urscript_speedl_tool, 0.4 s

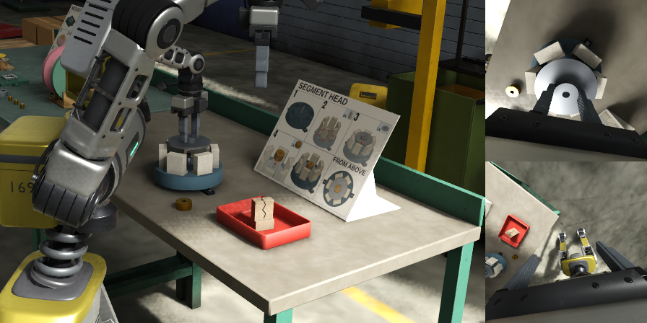R 46 312 1345, 0 100 0, -5 0 -100, 110. L -123 661 2039, 0 100 0, 53 0 85, 43. Base. Camera 798, 1 34 94, 100 -4 0

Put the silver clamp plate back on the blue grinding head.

speedl(in_tool([0.000, 0.000, 0.000, 0.00, 0.00, 0.00]), a=5) # right
rq_move(0) # right
speedl(in_tool([0.003, -0.001, 0.046, 0.00, -0.02, 0.00]), a=5) # left
rq_move(186) # left
set_base([0.000, 0.000, 0.000])
